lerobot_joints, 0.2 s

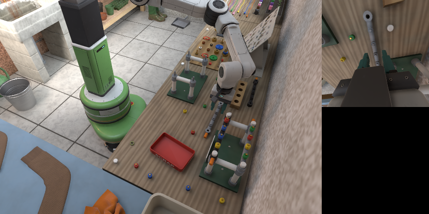R joints -14 82 105 68 -89 -73 -144, 848 -223 77, -1 0 -100, 100 -3 -1, 39. Torso joints 504. Base. Camera 896 -963 837, -29 61 -74, 90 43 1
{"j1.pos": -13.9, "j2.pos": 82.4, "j3.pos": 105.1, "j4.pos": 68.4, "j5.pos": -88.7, "j6.pos": -73.2, "j7.pos": -143.8, "grip.pos": 42, "t1.pos": 504.4, "forward.pos": 0.0, "left.pos": 0.0, "turn_left.pos": 0.0}

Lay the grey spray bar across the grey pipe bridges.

{"j1.pos": -13.8, "j2.pos": 81.6, "j3.pos": 105.4, "j4.pos": 68.2, "j5.pos": -88.1, "j6.pos": -72.7, "j7.pos": -143.9, "grip.pos": 42, "t1.pos": 504.3, "forward.pos": 0.1, "left.pos": 0.0, "turn_left.pos": 0.0}
